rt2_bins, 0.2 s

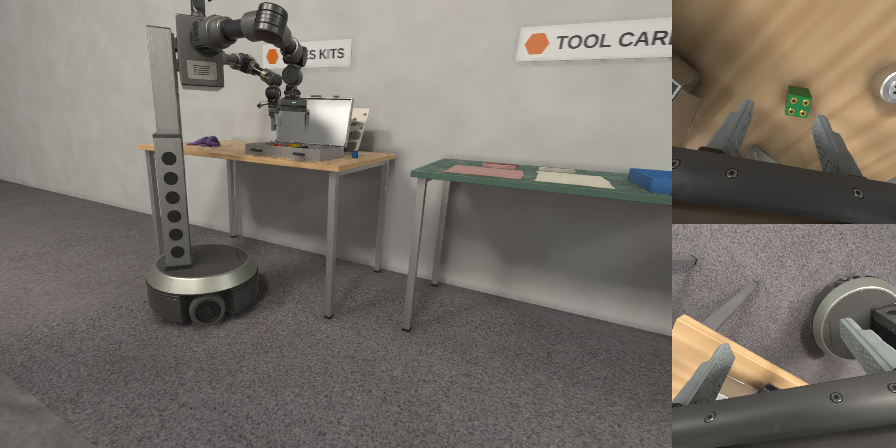R 378 -402 951, 0 0 -100, -100 0 0, 110. L 463 384 926, 0 -1 -100, 29 96 -1, 62. Base. Camera -16 -1916 1007, 36 89 -28, 93 -36 4

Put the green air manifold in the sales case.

0 128 128 128 128 128 128 0 141 135 108 129 128 135 112 128 128 128
